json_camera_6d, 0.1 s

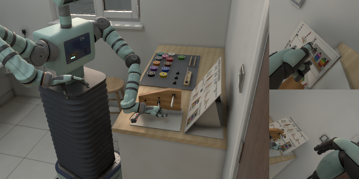R -238 8 1065, 53 68 50, 83 -54 -16, 81, tips 13 -10 103, 18 89 104, 3 90 105. L 156 157 1360, 68 65 34, -72 51 47, 0, tips 46 -84 66, 20 -39 47, 4 -38 45. Base. Camera 875, -5 -86 -51
{"right": {"position": [-0.238, 0.008, 1.065], "rotation": [-0.160, -0.497, 0.853, 0.830, -0.535, -0.156], "gripper": 0.081, "thumb": [0.013, -0.010, 0.103], "index": [0.018, 0.089, 0.104], "middle": [0.003, 0.090, 0.105]}, "left": {"position": [0.156, 0.157, 1.360], "rotation": [-0.131, 0.561, -0.817, -0.723, 0.509, 0.466], "gripper": 0.000, "thumb": [0.046, -0.084, 0.066], "index": [0.020, -0.039, 0.047], "middle": [0.004, -0.038, 0.045]}, "base": [0.000, 0.000, 0.000]}

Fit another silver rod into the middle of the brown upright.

{"right": {"position": [-0.238, 0.008, 1.065], "rotation": [-0.160, -0.497, 0.853, 0.830, -0.535, -0.156], "gripper": 0.081, "thumb": [0.013, -0.010, 0.103], "index": [0.018, 0.089, 0.104], "middle": [0.003, 0.090, 0.105]}, "left": {"position": [0.157, 0.155, 1.363], "rotation": [-0.140, 0.567, -0.811, -0.726, 0.499, 0.474], "gripper": 0.000, "thumb": [0.046, -0.084, 0.066], "index": [0.020, -0.041, 0.047], "middle": [0.004, -0.041, 0.044]}, "base": [0.000, 0.000, 0.000]}
